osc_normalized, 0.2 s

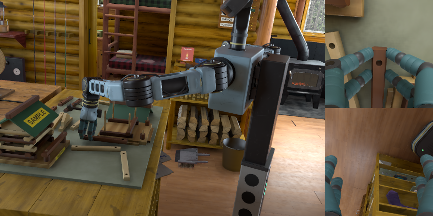R 232 -648 134, 0 0 -100, -59 81 0, 112, tips 19 -66 131, 19 66 131, -19 66 131, -19 -66 131. L 548 315 43, 8 4 -100, 39 -92 0, 14, tips 19 16 129, 19 -14 129, -19 -17 129, -19 16 129. Base. Camera -209 1324 629, 37 -87 -34, -91 -42 8

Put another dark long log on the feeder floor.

[0.000, 0.000, 0.000, 0.000, 0.000, 0.000, -1.00, 0.000, 0.000, 0.000, 0.000, 0.000, 0.000, 0.000, 0.000, 0.000, 0.000, 0.000, 0.000, -0.008, -0.015, 0.281, 0.000, -0.004, 0.064, 1.00, 0.000, 0.000, 0.000, 0.000, 0.000, 0.000, 0.000, 0.000, 0.000, 0.000, 0.000, 0.000, 0.000, 0.000, 0.000]
